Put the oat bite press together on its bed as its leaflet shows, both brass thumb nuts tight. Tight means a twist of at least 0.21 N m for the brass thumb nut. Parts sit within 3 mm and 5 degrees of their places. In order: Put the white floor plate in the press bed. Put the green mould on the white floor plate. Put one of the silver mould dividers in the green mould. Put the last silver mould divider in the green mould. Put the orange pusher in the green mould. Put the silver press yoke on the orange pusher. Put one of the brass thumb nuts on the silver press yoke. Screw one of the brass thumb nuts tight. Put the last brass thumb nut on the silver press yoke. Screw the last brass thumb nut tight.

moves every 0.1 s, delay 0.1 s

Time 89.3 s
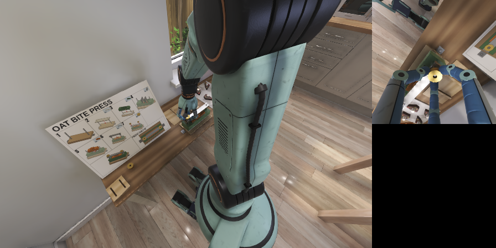C554 R503631356500600500435500576023t500482646i518510646m484510646e517510292

R500500499499553501500
R500500499499552501500
R500500499500552500500m514490492
R499500499500553500500
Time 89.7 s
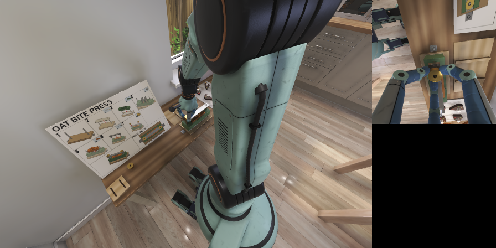C554 R503631356499600499510501600023t500482646i519510646m484510646e517510292

R499500499500553500500
R500500500500553500500t501510495i482493491
R500500500500553500500
R499500500500553500500
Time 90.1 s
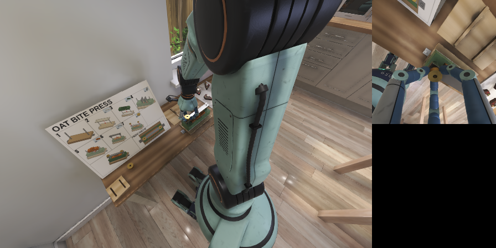C554 R502631356500600500579500562023t500481646i518510646m484509646e517510292

R499500500500552500500
R500500500500552501500
R500500500500553501500
R500499500499553500500
